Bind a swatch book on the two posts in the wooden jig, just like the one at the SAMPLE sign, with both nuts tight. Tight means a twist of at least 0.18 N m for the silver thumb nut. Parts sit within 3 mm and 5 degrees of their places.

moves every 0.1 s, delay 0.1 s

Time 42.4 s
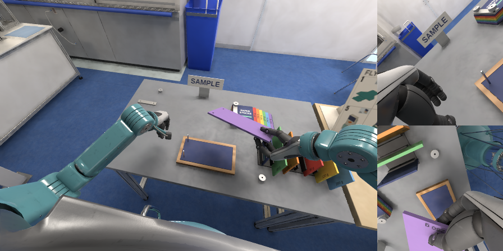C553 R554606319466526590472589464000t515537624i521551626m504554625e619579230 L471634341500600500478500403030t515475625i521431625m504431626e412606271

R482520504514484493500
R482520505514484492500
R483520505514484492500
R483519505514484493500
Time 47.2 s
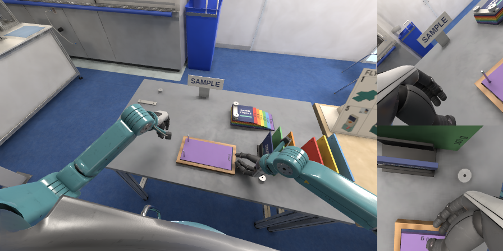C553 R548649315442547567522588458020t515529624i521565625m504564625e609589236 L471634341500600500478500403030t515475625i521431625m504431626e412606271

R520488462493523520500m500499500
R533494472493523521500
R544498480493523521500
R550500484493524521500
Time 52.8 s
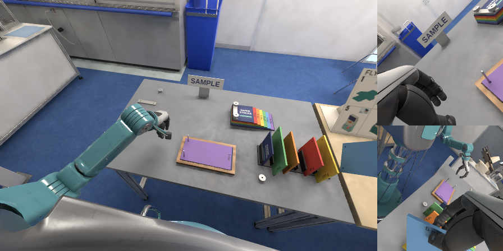C553 R634594293499600496402500522000t516538623i522553623m503552625e628555232 L471634341500600500478500403030t515475625i521431625m504431626e412606271

R477476505512486494500
R471492506515483492500
R470502506516482492500
R470506506516481492500
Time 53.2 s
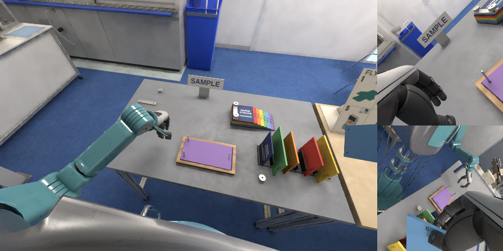C553 R626582295508599512400507505000t516538623i522553623m503552625e629552228 L471634341500600500478500403030t515475625i521431625m504431626e412606271

R470507506517481492500
R471507506517481492500
R471507506516481492500
R471507506516481492500
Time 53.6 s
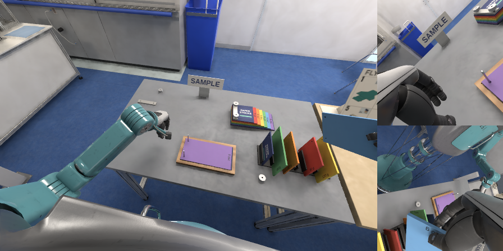C553 R614585299513592538404522481000t516538623i522553623m503552625e630551221 L471634341500600500478500403030t515475625i521431625m504431626e412606271

R471508506516481492500
R471508506517481492500
R472509506517481492500
R471510507516481492500
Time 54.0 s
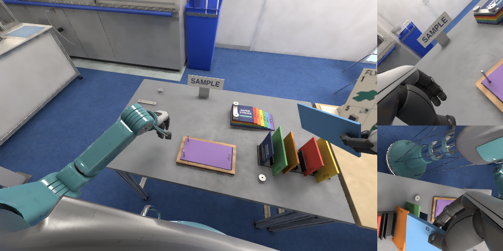C553 R601588303510578561416540463000t516538623i522553623m503552625e630550217 L471634341500600500478500403030t515475625i521431625m504431626e412606271

R470512507516481492500
R470513508517481492500
R470515508517481492500t500521491i498488495m502489494
R470516508516482491500
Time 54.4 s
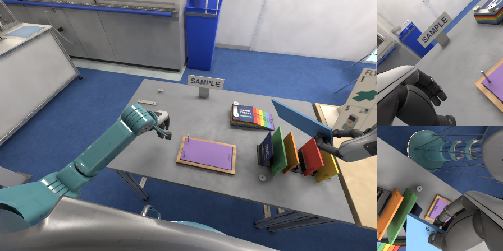C553 R589592306499561580434560454000t516538623i522553623m503552625e630552217 L471634341500600500478500403030t515475625i521431625m504431626e412606271

R470517508516482491500
R469519509516481492500
R468520509516481492500t500522491m499490495
R468521509517482492500
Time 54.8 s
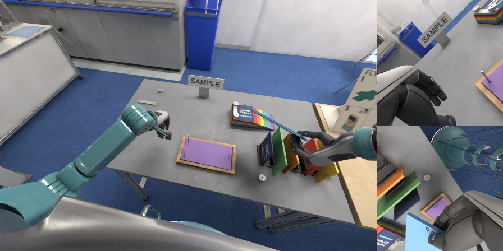C553 R575599311483542589456578455000t516537623i521553624m506552625e628559219 L471634341500600500478500403030t515475625i521431625m504431626e412606271

R467522510517482492500
R467523510516481491500
R468524511516481491500
R468525511516482491500
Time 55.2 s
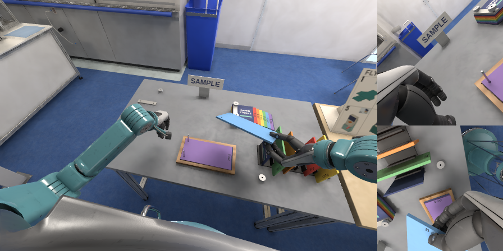C553 R560608315462523589478592467001t515537623i521552623m505553625e624571224 L471634341500600500478500403030t515475625i521431625m504431626e412606271

R467525511516482492500
R467523511516482492500
R469523511515483492500
R474525510512487494500t502523490i499490495m500490494
